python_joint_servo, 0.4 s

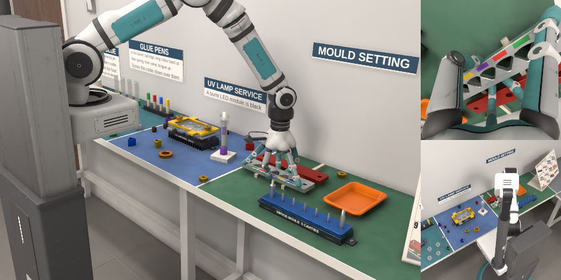R joints 32 52 93 0 35 -32, 541 -305 28, 0 0 -100, 100 1 0, 53, tips 0 -36 146, 107 -35 134, 17 29 146, -17 29 145, -109 -36 133. Torso joints 737. Base. Camera -470 -1050 633, 64 67 -37, 72 -69 1
arm.servo_j([0.565, 0.911, 1.618, -0.004, 0.607, -0.567])
arm.gripper.move(0.053)
arm.move_thumb(0.000, -0.036, 0.146)
arm.move_index(0.107, -0.035, 0.134)
arm.move_middle(0.017, 0.029, 0.146)
arm.move_ring(-0.017, 0.029, 0.145)
arm.move_little(-0.109, -0.036, 0.133)
torso.move(0.737)
base.move(0.000, 0.000, 0.000)

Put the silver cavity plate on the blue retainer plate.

arm.servo_j([0.566, 0.858, 1.638, -0.005, 0.638, -0.567])
arm.gripper.move(0.038)
arm.move_thumb(0.000, -0.003, 0.128)
arm.move_index(0.110, -0.036, 0.131)
arm.move_middle(0.010, 0.002, 0.134)
arm.move_ring(-0.010, 0.003, 0.133)
arm.move_little(-0.111, -0.036, 0.131)
